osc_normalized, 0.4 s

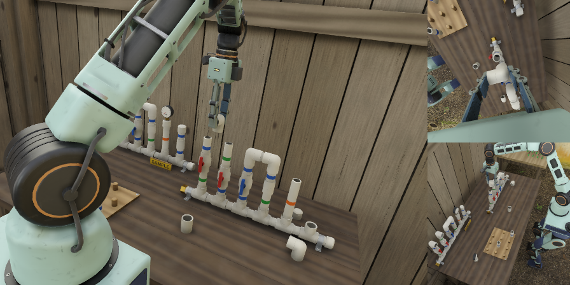R 581 15 313, -1 -1 -100, 100 -8 -1, 50. Base. Camera -177 -302 564, 85 36 -37, 43 -89 12

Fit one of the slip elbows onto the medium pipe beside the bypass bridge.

[-0.023, -0.247, -0.059, 0.002, 0.004, 0.119, 0.45, 0.000, 0.000, 0.000]
